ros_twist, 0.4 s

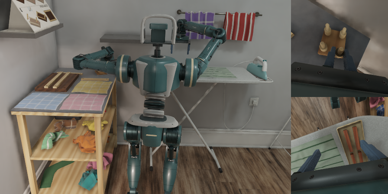R 389 -150 251, 0 0 -100, 0 100 0, 110. L 516 459 83, 62 33 -71, 47 -88 -1, 22. Base. Camera -1487 -74 660, 92 8 -39, 10 -99 3

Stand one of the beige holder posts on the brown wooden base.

right_twist: {linear: {x: 0.000, y: 0.000, z: 0.000}, angular: {x: 0.00, y: 0.00, z: 0.00}}
right_gripper: {position: 0.110}
left_twist: {linear: {x: -0.126, y: 0.019, z: 0.030}, angular: {x: 0.00, y: -0.01, z: 0.09}}
left_gripper: {position: 0.011}
cmd_vel: {linear: {x: 0.000, y: 0.000}, angular: {z: 0.000}}
